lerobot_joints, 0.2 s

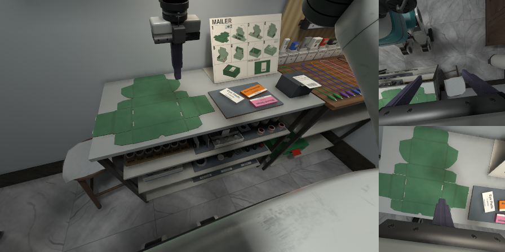R joints 119 15 -114 60 118 -87 40, 589 -123 166, 10 0 -99, -1 -100 0, 0. L joints -1 124 35 113 -45 102 -141, 302 321 266, 0 0 -100, 0 100 0, 128. Torso joints 221. Base. Head -18 49. Camera 144 -24 407, 62 -20 -76, -31 -95 0
{"right_j1.pos": 119.0, "right_j2.pos": 14.6, "right_j3.pos": -114.1, "right_j4.pos": 59.8, "right_j5.pos": 118.2, "right_j6.pos": -86.6, "right_j7.pos": 40.1, "right_grip.pos": 0, "left_j1.pos": -0.6, "left_j2.pos": 123.5, "left_j3.pos": 35.0, "left_j4.pos": 112.9, "left_j5.pos": -44.9, "left_j6.pos": 102.4, "left_j7.pos": -140.8, "left_grip.pos": 100, "t1.pos": 220.7, "forward.pos": 0.0, "left.pos": 0.0, "turn_left.pos": 0.0, "pan.pos": -17.9, "tilt.pos": 49.1}

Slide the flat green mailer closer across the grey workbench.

{"right_j1.pos": 114.5, "right_j2.pos": 15.7, "right_j3.pos": -115.6, "right_j4.pos": 53.6, "right_j5.pos": 115.2, "right_j6.pos": -83.3, "right_j7.pos": 33.8, "right_grip.pos": 0, "left_j1.pos": -0.6, "left_j2.pos": 123.5, "left_j3.pos": 34.9, "left_j4.pos": 113.0, "left_j5.pos": -44.9, "left_j6.pos": 102.4, "left_j7.pos": -140.8, "left_grip.pos": 100, "t1.pos": 221.2, "forward.pos": 0.0, "left.pos": 0.0, "turn_left.pos": 0.0, "pan.pos": -17.9, "tilt.pos": 49.1}
